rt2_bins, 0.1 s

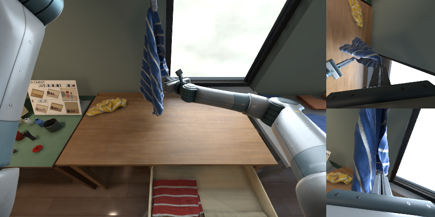R 807 -23 1174, 90 37 -24, 39 -92 5, 2. L 823 41 1519, 61 0 -79, 76 25 59, 3. Base. Head 0 45. Camera 139 -1 1579, 70 0 -71, 0 -100 0

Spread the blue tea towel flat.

0 127 122 132 120 129 129 255 128 132 128 135 128 118 245 128 128 128 128 128
